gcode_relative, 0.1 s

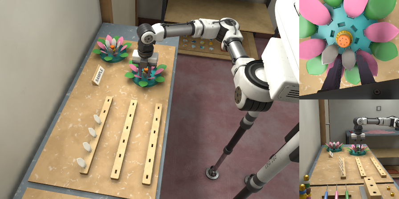R 657 -217 871, 0 0 -100, -100 0 0, 30. Base. Camera 534 580 1652, 7 -63 -77, -99 -16 4

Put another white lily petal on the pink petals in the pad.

G91 G1 X0.0 Y-0.1 Z3.0 A0.0 B0.0 C0.0 S40.2
